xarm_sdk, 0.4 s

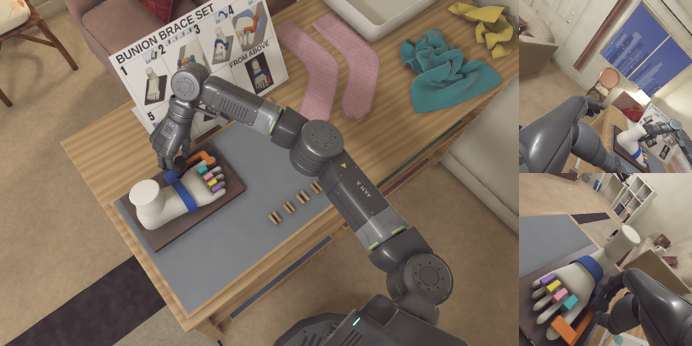R 673 -259 77, 0 0 -100, 15 99 0, 20, tips 15 28 124, 24 63 125, 7 63 126, -10 40 63, -21 39 57. L 526 227 238, 11 -97 -21, -99 -12 2, 96, tips 15 12 123, 21 -106 124, 4 -106 125, -13 -107 122, -28 -104 102. Base. Camera 277 48 1019, 20 -36 -91, -87 -49 0
right.set_servo_cartesian([673.1, -259.0, 77.3, -179.7, -0.1, 171.4])
right.set_gripper_position(179)
right.move_thumb(15.0, 28.1, 124.3)
right.move_index(23.9, 63.3, 125.3)
right.move_middle(6.8, 63.3, 125.7)
right.move_ring(-9.9, 40.1, 63.4)
right.move_little(-21.0, 39.2, 56.8)
left.set_servo_cartesian([526.3, 226.9, 237.9, 174.8, -77.7, -78.1])
left.set_gripper_position(850)
left.move_thumb(15.0, 12.0, 123.1)
left.move_index(21.1, -105.6, 124.2)
left.move_middle(4.0, -106.2, 125.3)
left.move_ring(-12.6, -106.9, 121.5)
left.move_little(-28.1, -104.4, 102.2)
base.move(0.0, 0.0, 0.0)

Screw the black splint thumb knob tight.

right.set_servo_cartesian([673.2, -259.8, 75.0, -179.8, 0.1, 135.0])
right.set_gripper_position(40)
right.move_thumb(16.9, 48.1, 117.9)
right.move_index(21.9, 53.7, 122.2)
right.move_middle(6.0, 52.4, 121.3)
right.move_ring(-9.8, 40.1, 58.8)
right.move_little(-20.8, 40.2, 53.7)
left.set_servo_cartesian([526.0, 226.5, 238.0, 174.7, -77.7, -78.1])
base.move(0.0, 0.1, 0.0)
